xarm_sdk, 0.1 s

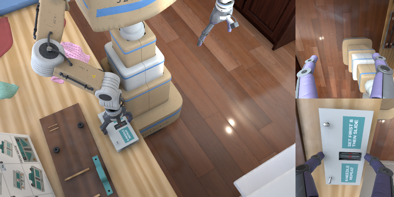R 415 -289 750, -1 0 -100, -1 100 0, 93, tips 0 -56 146, 0 54 147. L 357 200 972, 0 0 -100, 0 -100 0, 126, tips 0 75 146, 0 -74 147. Base. Camera 888 -401 1778, -44 24 -86, 49 87 -1
right.set_servo_cartesian([415.0, -289.3, 750.4, -179.9, -0.3, -179.6])
right.set_gripper_position(629)
right.move_thumb(0.0, -56.2, 146.2)
right.move_index(0.0, 53.7, 147.0)
left.set_servo_cartesian([356.8, 200.2, 971.5, 180.0, 0.1, 0.0])
left.set_gripper_position(850)
left.move_thumb(0.0, 74.6, 146.0)
left.move_index(0.0, -74.0, 146.6)
base.move(0.0, 0.0, 0.0)

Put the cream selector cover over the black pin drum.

right.set_servo_cartesian([415.4, -289.0, 748.9, -179.9, -0.2, -179.7])
right.set_gripper_position(528)
right.move_thumb(0.0, -30.1, 145.2)
right.move_index(0.0, 16.5, 143.0)
left.set_servo_cartesian([356.8, 200.0, 971.6, 180.0, 0.2, 0.0])
base.move(-0.2, 0.0, 0.0)
